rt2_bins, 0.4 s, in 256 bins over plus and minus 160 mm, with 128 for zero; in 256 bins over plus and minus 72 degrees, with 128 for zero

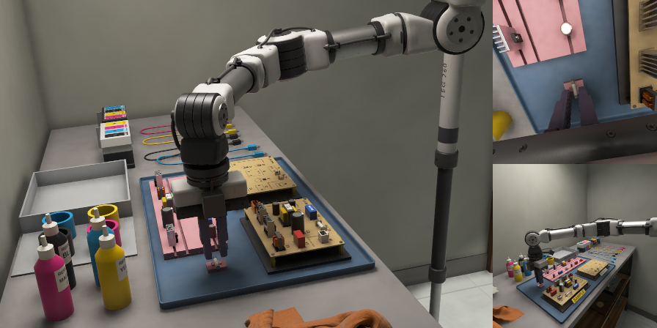R 825 240 41, 0 -1 -100, -100 6 0, 13. Base. Camera 980 1039 490, -25 -90 -36, -95 29 -7

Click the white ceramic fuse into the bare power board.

0 128 128 126 128 128 128 224 128 128 128
